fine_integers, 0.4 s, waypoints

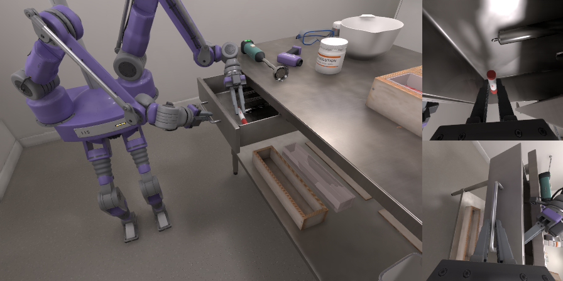R 189 414 44, -50 71 -49, 0 57 82, 12. L 244 529 67, 69 -12 -72, 17 99 0, 15. Camera 986 192 583, -75 21 -63, 33 94 -8
18913,41426,4359,3324,-23576,-12359,1161,24375,52940,6658,1996,23620,-850,1543

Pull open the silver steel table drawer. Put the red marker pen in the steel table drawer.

18925,41124,4364,3325,-23554,-12249,0,24368,52836,2227,2014,23679,-863,40
